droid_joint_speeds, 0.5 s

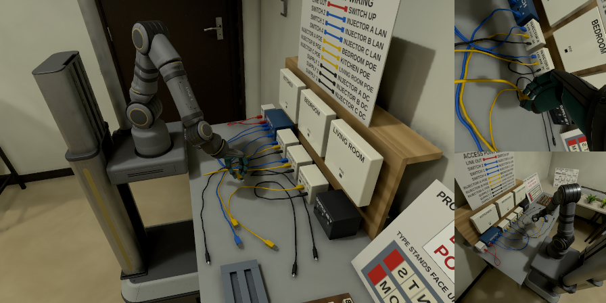R joints 18 14 -35 135 -98 -39 34, 345 -215 840, 8 -21 -97, 94 35 0, 9, tips 13 28 104, 20 50 105, 6 50 105. Torso joints 498. Base. Camera 231 -940 1455, 9 81 -58, 98 -16 -7

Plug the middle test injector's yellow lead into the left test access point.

[-0.31, -0.09, 0.21, -0.15, -0.35, -0.03, 0.32, 1.00, 0.000, 0.000, 0.000, 0.000, 0.000, 0.000, 0.000, 0.000, 0.000, 0.000, 0.000, 0.000, 0.000]
